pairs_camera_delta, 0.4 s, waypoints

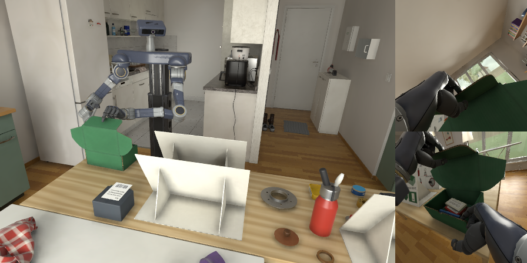R -544 43 1499, 74 64 20, -7 36 -93, 32, tips 15 14 124, 16 79 125, 7 44 74, -10 40 66, -22 39 60. L -481 -54 1294, -25 67 -70, 6 74 67, 2, tips 15 -32 124, 17 -53 125, 6 -45 63, -10 -43 56, -22 -42 51. Base. Camera 687, 3 -93 -36

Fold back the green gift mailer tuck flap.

R: position x=+0 y=+0 z=+1 rotation rx=-0.2 ry=+0.0 rz=+0.1 grip=-2 thumb thumb_x=+0 thumb_y=+0 thumb_z=+0 index index_x=-1 index_y=-4 index_z=-1 middle middle_x=-1 middle_y=+0 middle_z=+0 ring ring_x=+0 ring_y=+0 ring_z=+0 little little_x=+0 little_y=+0 little_z=+0 | L: position x=+0 y=+1 z=+0 rotation rx=+0.2 ry=-0.1 rz=-0.1 grip=+31 thumb thumb_x=+0 thumb_y=+19 thumb_z=+1 index index_x=-2 index_y=-27 index_z=+0 middle middle_x=+0 middle_y=+1 middle_z=+9 ring ring_x=+0 ring_y=+3 ring_z=+7 little little_x=+0 little_y=+2 little_z=+6 | base forward=+0 left=+0 turn_left=+0.0
